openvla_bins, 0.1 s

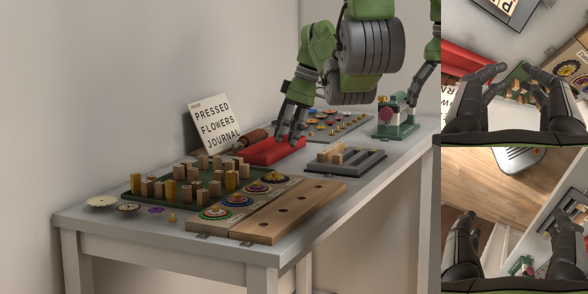R 525 -111 1734, 3 97 24, -100 2 6, 126, tips 18 -74 147, 18 74 147, -18 74 147, -18 -74 147. L 159 -24 1801, -30 93 22, 1 24 -97, 25, tips 18 20 147, 18 -20 146, -18 -20 147, -18 20 146. Base. Camera 497, -3 -97 -24

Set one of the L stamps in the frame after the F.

128 128 128 128 128 128 255 128 128 128 128 128 128 128 128 128 128 128 128 115 128 131 130 162 136 51 128 128 128 128 128 128 128 128 128 128 128 128 128 128 128
